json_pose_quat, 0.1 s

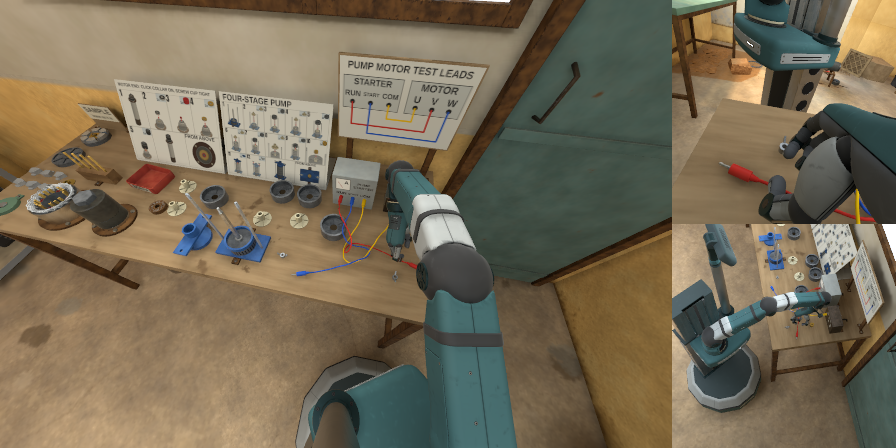R 266 457 50, 29 -35 -89, -79 -62 -1, 14, tips 17 27 107, 17 67 108, 7 44 74. Base. Head 70 56. Camera -36 240 667, 19 52 -83, 94 -34 0
{"arm": {"position": [0.266, 0.457, 0.050], "rotation": [0.096, 0.874, -0.426, 0.212], "gripper": 0.014, "thumb": [0.017, 0.027, 0.107], "index": [0.017, 0.067, 0.108], "middle": [0.007, 0.044, 0.074]}, "base": [0.000, 0.000, 0.000], "head": [1.222, 0.981]}

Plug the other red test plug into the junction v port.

{"arm": {"position": [0.266, 0.454, 0.039], "rotation": [0.102, 0.875, -0.425, 0.211], "thumb": [0.017, 0.026, 0.107]}}
